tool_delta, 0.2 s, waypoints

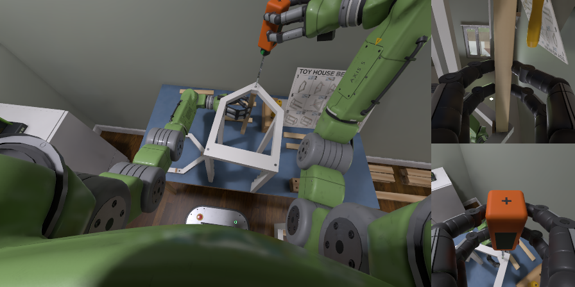R 145 249 458, -67 46 59, 65 -3 76, 34, tips 19 -22 144, 18 29 147, -18 27 146, -18 -23 143. L 139 603 464, 98 1 -17, 17 0 98, 15, tips 18 15 145, 18 -16 146, -18 -16 145, -18 15 145. Base. Camera 814, 0 90 44, 100 0 0

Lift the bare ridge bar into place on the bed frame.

R500500500500500500485t500536480i498443463m498445465r499550461 L501500500500500500485t500466479i500552452m500551456r500452467 B500500500
